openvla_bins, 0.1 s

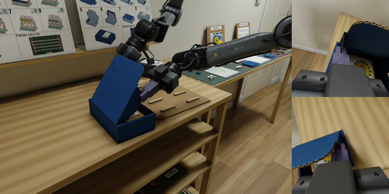R -122 -82 785, -60 80 -3, -47 -32 82, 2. L -11 -3 663, -71 59 -40, -68 -41 60, 2. Base. Camera 423, 3 -90 -44

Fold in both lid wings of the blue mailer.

130 132 132 123 122 138 0 131 132 131 121 125 137 1 128 128 128
